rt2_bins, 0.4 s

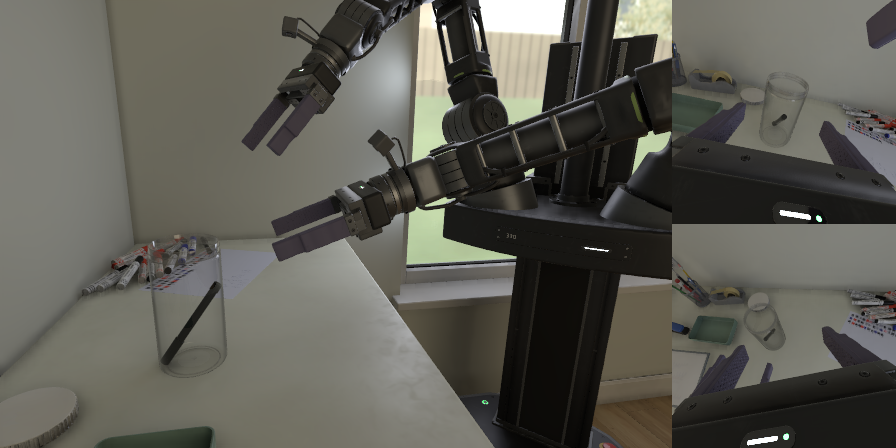R 501 -400 308, 61 -28 -74, -42 -91 0, 110. L 564 -306 184, 65 -67 -35, -72 -69 0, 110. Camera 970 66 340, -80 -55 -24, -57 82 1

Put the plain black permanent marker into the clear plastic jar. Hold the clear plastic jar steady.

1 128 128 128 128 128 128 1 128 128 128 128 128 128 0
